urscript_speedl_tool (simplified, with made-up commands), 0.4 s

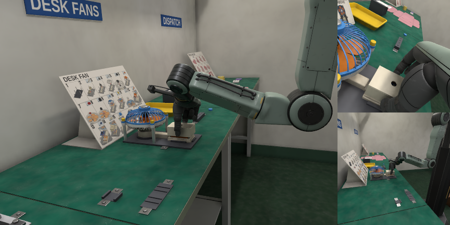R 31 298 927, -13 97 22, 38 -16 91, 35, tips 19 19 149, 19 91 150, 8 54 76, -14 51 67. Base. Camera 1156, -1 25 97, 100 6 0

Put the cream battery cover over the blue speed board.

speedl(in_tool([0.000, 0.000, 0.012, 0.01, 0.00, 0.01]), a=5)
rq_move(212)
set_thumb([0.000, 0.000, 0.000])
set_index([0.000, 0.000, 0.000])
set_middle([0.000, 0.000, 0.000])
set_ring([0.000, 0.000, 0.000])
set_base([0.000, 0.000, 0.000])
